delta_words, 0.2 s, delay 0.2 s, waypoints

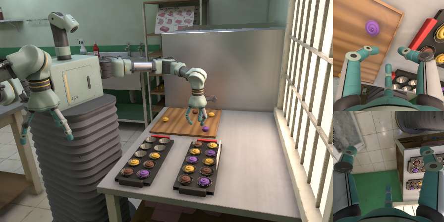R -399 344 757, 0 100 0, 81 0 59, 142, tips 0 -82 147, 71 41 147, -71 41 147. L 137 536 1235, 0 100 0, 57 0 -82, 49, tips 0 33 146, 28 -16 146, -28 -17 146. Base. Camera 623, -2 35 94, 100 5 0

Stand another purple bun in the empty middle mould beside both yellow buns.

R right 0 ccw 1 L right 47 down 12 away 47 tipaway 0 close 1t500500500i500500500m500500500 B500500500
